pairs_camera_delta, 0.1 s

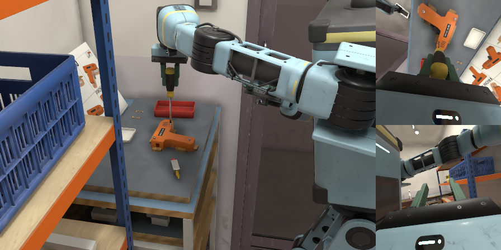R 193 -109 1076, -43 -4 -90, -87 -27 42, 52. L -57 -141 1256, -1 88 48, -99 -6 10, 29. Base. Camera 1571, 0 -87 -49

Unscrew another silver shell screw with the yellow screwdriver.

R: position x=+0 y=+0 z=+0 | L: position x=+1 y=-5 z=-4 rotation rx=+0.0 ry=+8.7 rz=+4.7 grip=-29 | base forward=+0 left=+0 turn_left=+0.0
